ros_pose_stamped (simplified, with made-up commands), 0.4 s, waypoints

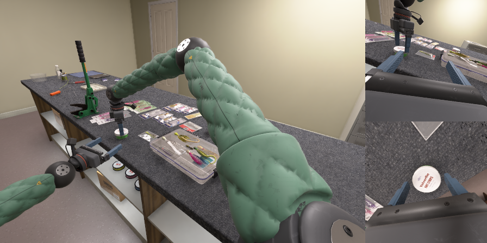R 951 -500 949, 0 1 -100, -88 48 0, 88. L 787 -346 1001, 26 -97 0, -97 -26 0, 110. Camera 127 -74 1431, 59 -67 -45, -75 -66 1
right_pose: {position: {x: 0.9510, y: -0.5002, z: 0.9492}, orientation: {x: -0.512, y: 0.859, z: 0.003, w: 0.001}}
right_gripper: {position: 0.0883}
left_pose: {position: {x: 0.7868, y: -0.3461, z: 1.0006}, orientation: {x: 0.562, y: -0.430, z: 0.559, w: 0.431}}
left_gripper: {position: 0.1098}

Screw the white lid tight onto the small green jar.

right_pose: {position: {x: 0.9502, y: -0.5000, z: 1.0055}, orientation: {x: -0.512, y: 0.859, z: 0.002, w: 0.000}}
left_pose: {position: {x: 0.7865, y: -0.3459, z: 1.0010}, orientation: {x: 0.562, y: -0.430, z: 0.559, w: 0.431}}
